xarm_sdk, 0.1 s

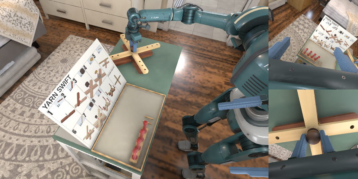R 554 -395 92, -1 0 -100, -51 86 0, 33. L 335 298 463, 86 -9 -50, 1 -98 21, 110. Base. Camera 523 433 777, 1 -60 -80, -100 -5 2
right.set_servo_cartesian([554.2, -394.9, 92.0, 179.7, -0.6, -149.3])
right.set_gripper_position(251)
left.set_servo_cartesian([335.4, 298.1, 462.7, 157.6, -57.5, 20.0])
left.set_gripper_position(850)
base.move(0.0, 0.0, 0.0)

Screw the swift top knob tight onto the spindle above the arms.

right.set_servo_cartesian([554.2, -394.9, 91.5, 179.7, -0.6, -148.3])
right.set_gripper_position(3)
